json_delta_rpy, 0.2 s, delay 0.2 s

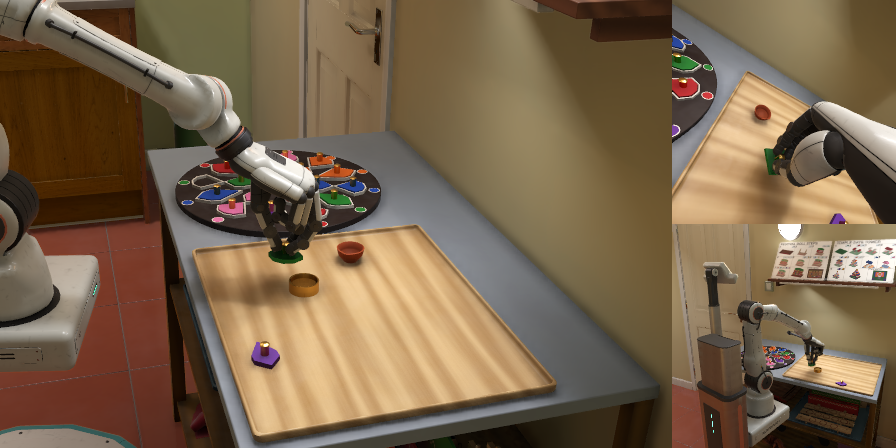R 544 -8 86, 0 -1 -100, 100 -4 1, 5, tips 21 53 177, 33 79 178, 8 79 178, -15 60 80, -31 59 72. Base. Camera 508 -1400 789, 8 90 -43, 100 -8 2

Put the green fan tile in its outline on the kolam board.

{"arm": {"position": {"x": -10.3, "y": 26.4, "z": -0.7}, "rotation": {"roll": 0.1, "pitch": 0.2, "yaw": -5.3}, "grip": 0.00}}
